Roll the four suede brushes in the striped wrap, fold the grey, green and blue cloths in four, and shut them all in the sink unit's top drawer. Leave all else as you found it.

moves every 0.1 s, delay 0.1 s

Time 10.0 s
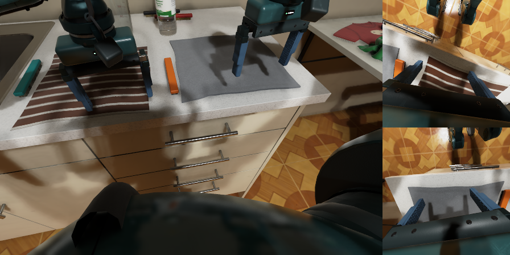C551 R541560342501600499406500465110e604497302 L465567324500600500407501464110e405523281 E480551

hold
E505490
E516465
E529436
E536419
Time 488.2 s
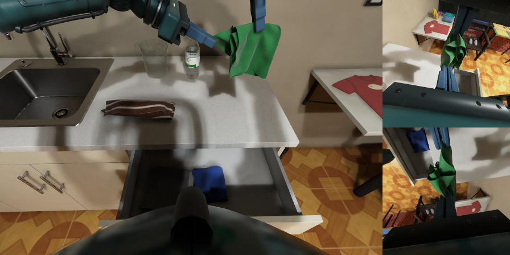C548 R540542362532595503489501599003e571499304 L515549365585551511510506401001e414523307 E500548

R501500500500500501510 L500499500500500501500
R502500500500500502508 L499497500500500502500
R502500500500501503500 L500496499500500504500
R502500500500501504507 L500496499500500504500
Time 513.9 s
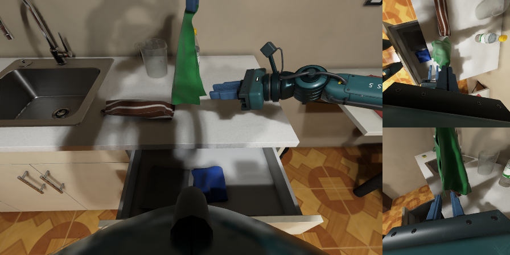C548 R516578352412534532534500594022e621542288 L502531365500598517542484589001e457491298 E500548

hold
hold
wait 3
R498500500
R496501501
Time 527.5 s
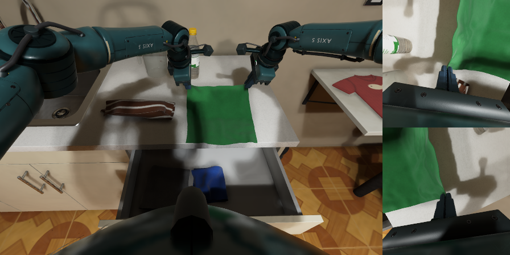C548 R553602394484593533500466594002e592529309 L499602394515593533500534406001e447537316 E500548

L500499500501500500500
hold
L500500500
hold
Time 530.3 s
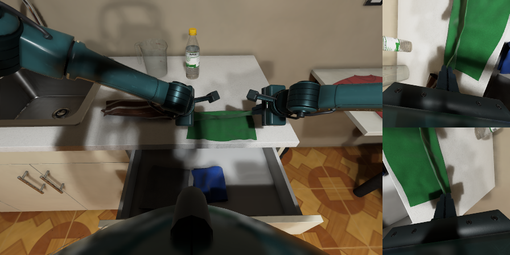C548 R556611365484575565500434576002e619535290 L502611366516574565500566425001e434527314 E500548

R500511488504500500500 L500511488504500500500
R500511489504500500500 L499511489503500500500e501507501
R501510491 L500509491502500500500
R500508492502499500500 L500507493502500500500
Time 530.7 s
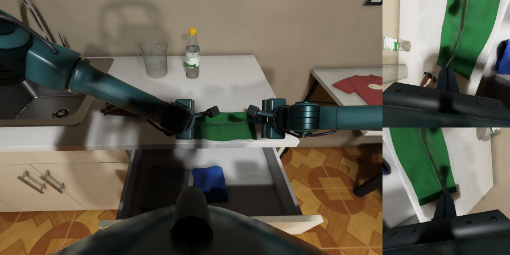C548 R556615361484571568501431572002e621541287 L502614362516572568500569427001e434530315 E500548

R500504495 L500505495
hold
hold
hold
hold
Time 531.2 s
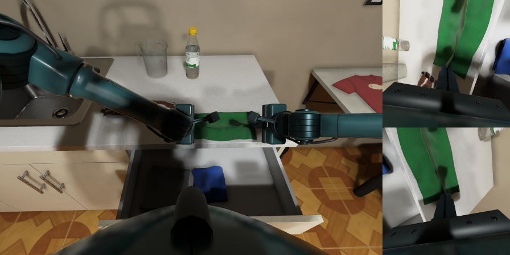C548 R556616360484571569500430572002e622542287 L502616360516571568500569428001e434531315 E500548

hold
R499500501
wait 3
R500502498 L500501498
R500503496 L500503497
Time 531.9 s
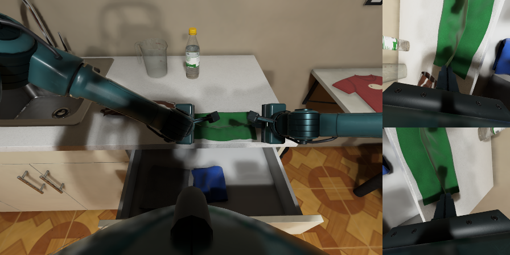C548 R556616360484571569500430572002e622542287 L502616360516571568500569428001e434531315 E500548

R500504495 L500505496
R500505494 L500506495
R500506493500500499500 L500506495
R500506493 L500506495
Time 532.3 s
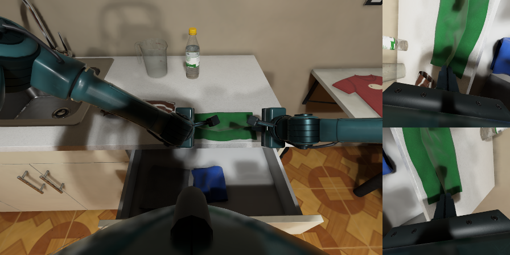C548 R556618357484571569500430572002e622544286 L502618358516571568500569428001e434533315 E500548

R500506493 L500506495
R500506493e503508495 L500505495
R501504495 L500504496
R501504496 L500504497
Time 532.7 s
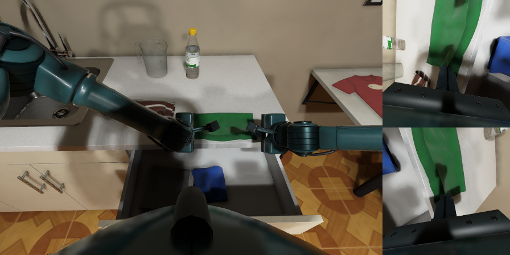C548 R556621354484571569500430572002e623547284 L502621356516571568500569428001e435535315 E500548

hold
hold
hold
R500500500500500500512 L500499500500500500512
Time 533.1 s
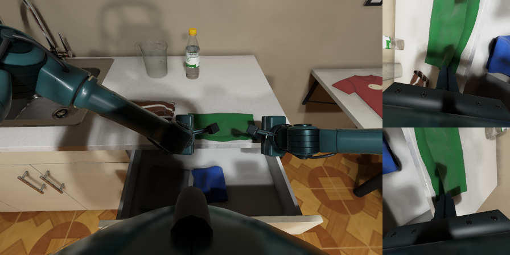C548 R556622354484571569500430572002e623547284 L502622356516571568500569428001e435536315 E500548

hold
hold
hold
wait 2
R500498497 L500499497
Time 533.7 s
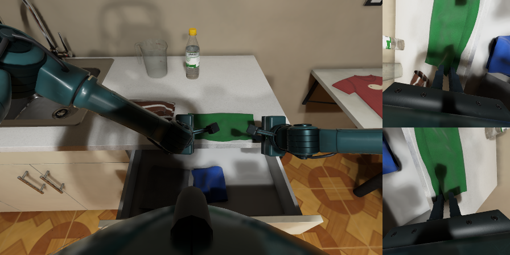C548 R556622354484571569500430572014e623547284 L502621356516571568500569428013e435536315 E500548

R501496494500500500505 L500496494500500500504
R502494492 L499494492
R502493491 L498494492500500500503
R502493493 L497493494
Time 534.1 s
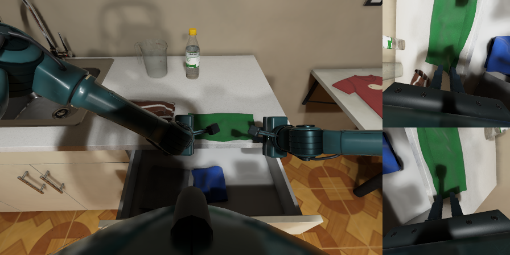C548 R557619351484571569500430572019e625546282 L501619353516571568500569428020e434534315 E500548

R502493497499500499505 L495492496500500500505
R502492499497497498500 L491492498498500500500
R503492500495494495503 L486493499495500501505e488484496
R505492501493492493500 L480492499492499501500
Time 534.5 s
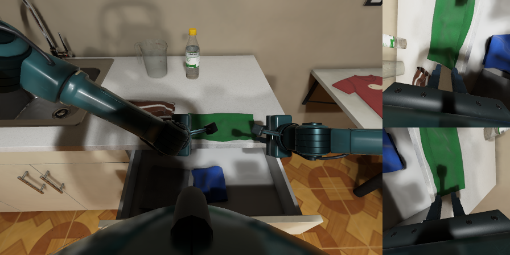C548 R558616350484573566496433574027e626542281 L499616351516573567500568426029e430530314 E500548

R506492502492490491500 L478492499490499501506e476487492
R505492502491488490500 L476491500490500501500e470493490
R504493502491487490504e496487505 L476491500490500500506e472495489
R503494502492487491500e496492505 L478492500490499501500e479492490
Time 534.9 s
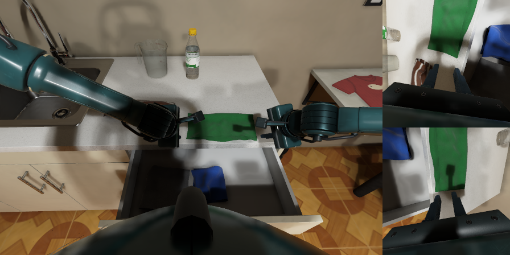C548 R560613350485583554474444579030e625535282 L488612351514582556500557418041e418526309 E500548

R502495503493488492500 L480491502491499501506
R500497504493487493500 L481491504492500501500e484493491
R498498505493486493500 L479491504492499502507e483498491
R498497507494486493500 L479491505492499503500e486497492
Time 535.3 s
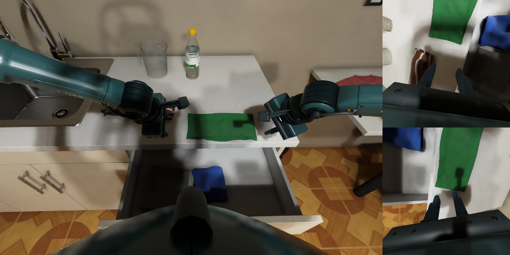C548 R561611352486590541453457577031e621531286 L479608352513589545500545411053e410523305 E500548

R499497508494485493503 L480490507492499503506
R499498508494485494500 L481490508492499503500
R499498508495485494500 L482491507492499503505
R498498508496486495500 L483491506493499502500
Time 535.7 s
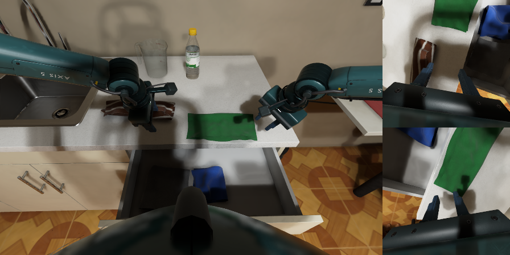C548 R560610355487595530432470567034e617528291 L471604355508594533500533406065e407521303 E500548

R498498507496488496500 L485492506494499502503
R499499506496490496500 L488493505495499502500
R500499504497493497500 L492495503497500501500
R500499502499496498500 L495497502498500501500
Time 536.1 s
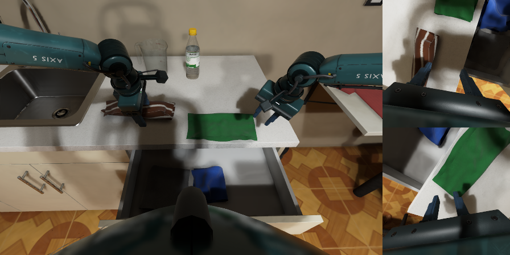C548 R559609358489597521419479555034e613528295 L464600357506597525500525403069e405520301 E500548

hold
hold
hold
hold
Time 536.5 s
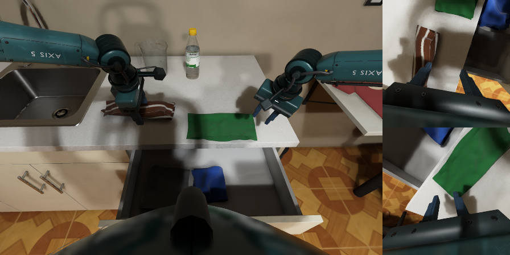C548 R559609358489597521419479554034e613528295 L464600357505597524500524403069e406520302 E500548

hold
R500502501499497500500
R499503503498493499500
R498504503498491498500
R498505504498490498500
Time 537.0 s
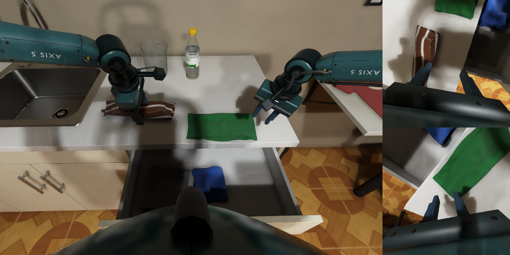C548 R559610359489598518415481549034e611529297 L464600357505597524500524403069e406520302 E500548

R498506505498488498500
R498506505497486498500
R498505505497486497500
R498506506497486497500
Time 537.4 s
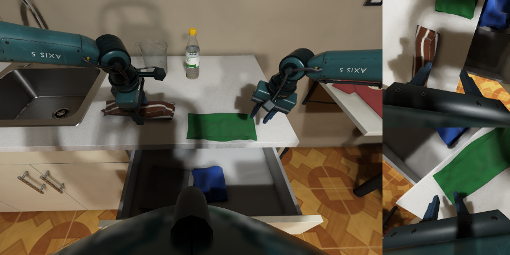C548 R558613362490599511405487529034e608531300 L464600357505597524500524403069e406520302 E500548

R498506505497486498500e488504510
R498506505497487498500e489503508
R499505505498488498500e489505509
R499505504498489498500
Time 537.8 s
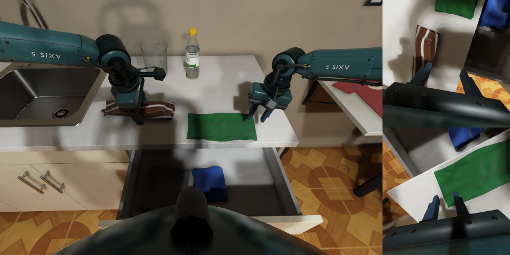C548 R557615363491599505401490512034e603533304 L464600357505597524500524403069e406520302 E500548

R499504503498491498500
R499503502499493499500
R499501502
hold
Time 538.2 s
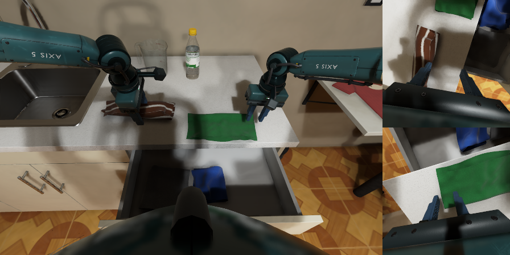C548 R557617365492600502400492500034e601535305 L464600357505597524500524403069e406520302 E500548

hold
hold
R501504500499502499500
R501509500499503499503
R500512500500503500500
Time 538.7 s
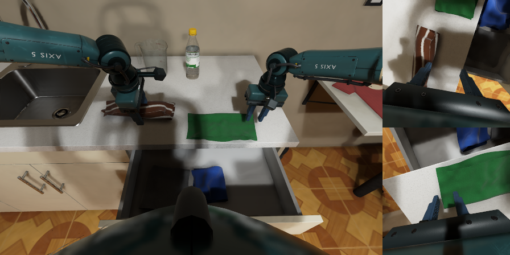C548 R557619365493600502400493502037e600536306 L464600357505597524500524403069e406520302 E500548

R499512500500503500500
R499510501
R500508501
R501508500
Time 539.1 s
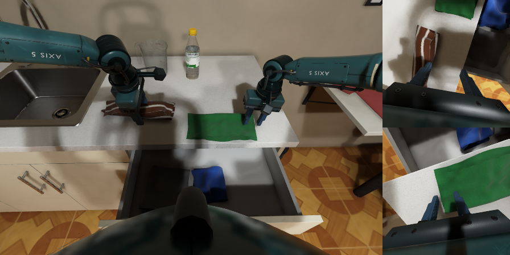C548 R557623365493600502400493505037e599538307 L464600357505597524500524403069e406520302 E500548

R500508500
R500506500
R500504500
hold
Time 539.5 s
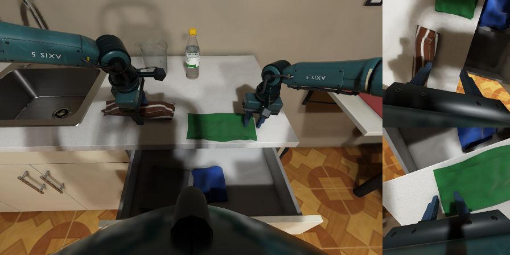C548 R557626365493600502400493505037e598540307 L464600357505597524500524403069e406520302 E500548

R500502500
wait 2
R499502500500500501494
R497502500
R496502500
R495502500500500501493
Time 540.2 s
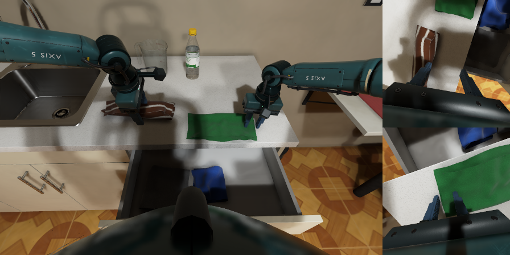C548 R557626365493600502400493505031e598540307 L464600357505597524500524403069e405520302 E500548

R494502500500500503500
R494502500500500504493
R495502500500500504500
R495502500500500504493
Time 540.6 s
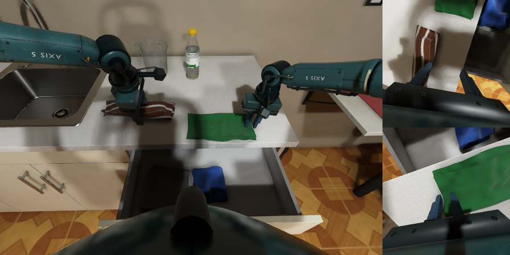C548 R555626365490599502401490505018e598540307 L464600357505597524500524403069e405520302 E500548

R494502500500500505500
R495502500500500505497
R497502500500500503496
R498502500500500501497
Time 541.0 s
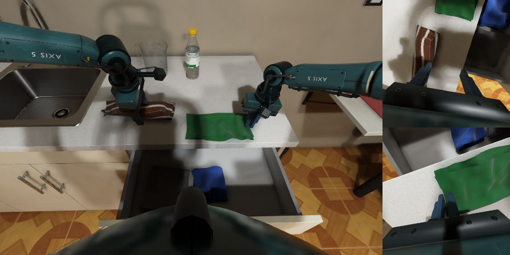C548 R554626366485599502401485505008e600541306 L464600357505597524500524403069e406520302 E500548

hold
hold
R500504499500500500497
hold
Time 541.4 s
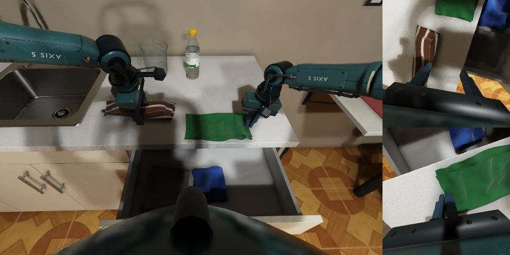C548 R553625366484599502401484505005e600541306 L464600357505597524500524403069e406520302 E500548

hold
hold
hold
R502506498499500499504
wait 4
R502504498
R502501498499499499500
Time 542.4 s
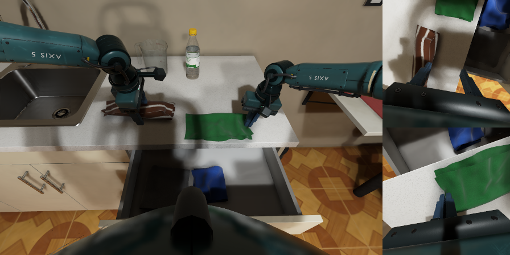C548 R553624366484599502401484505003e600541306 L464600357505597524500524403069e406520302 E500548

R503498499
R502494499
R501490500500500499500
R501488500500500498500
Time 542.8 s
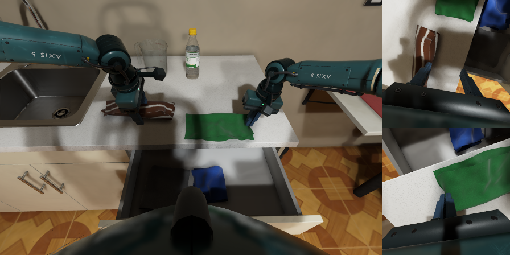C548 R554621365485599502401485504003e601539305 L464600357505597524500524403069e406520302 E500548

R501488500
R501488500500499499500
R500489500
R500491500e500491499
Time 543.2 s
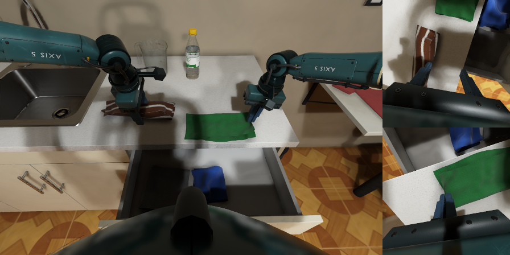C548 R554617365487599502401487503003e601537305 L464600357505597524500524403069e406520302 E500548

R501493500500500499500e499492500
R500495500
R500497500
hold
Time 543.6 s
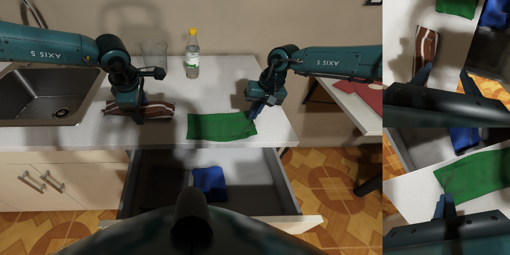C548 R554614365488599502401488503003e601534305 L464600357505597524500524403069e406520302 E500548

hold
R500500500
R500499500
R499496500
R498492500500499499500
R497489500
